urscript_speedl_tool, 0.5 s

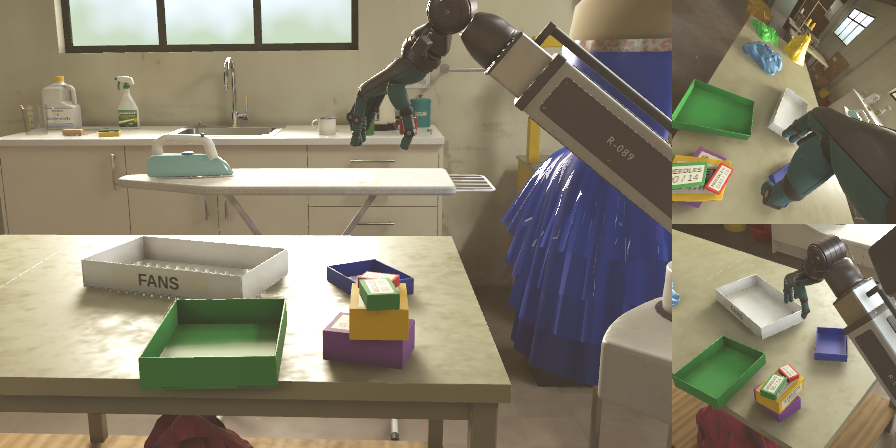R 71 135 1184, 0 100 1, -89 0 46, 72, tips 15 6 122, 21 92 122, 4 93 123, -12 95 120, -28 95 102. Camera 474, 0 23 97, 100 1 0

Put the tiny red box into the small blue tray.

speedl(in_tool([0.064, -0.018, -0.022, 0.00, 0.00, -0.11]), a=5)
rq_move(41)
set_thumb([0.000, 0.000, 0.000])
set_index([0.000, 0.000, 0.000])
set_middle([0.000, 0.000, 0.000])
set_ring([0.000, 0.000, 0.000])
set_little([0.000, 0.000, 0.000])
